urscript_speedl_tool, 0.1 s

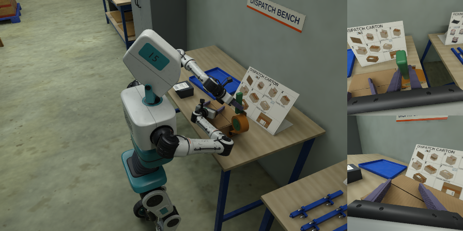R 244 1083 1405, 56 27 78, 81 0 -58, 96. L 338 929 1187, 69 70 19, 36 -10 -93, 22. Base. Camera 2074, -2 64 77, 100 3 0

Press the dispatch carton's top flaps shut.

speedl(in_tool([-0.019, 0.003, 0.006, 0.00, 0.00, 0.00]), a=5) # right
rq_move(63) # right
speedl(in_tool([-0.020, -0.001, 0.020, 0.00, 0.00, 0.00]), a=5) # left
rq_move(254) # left
set_base([0.000, 0.000, 0.00])
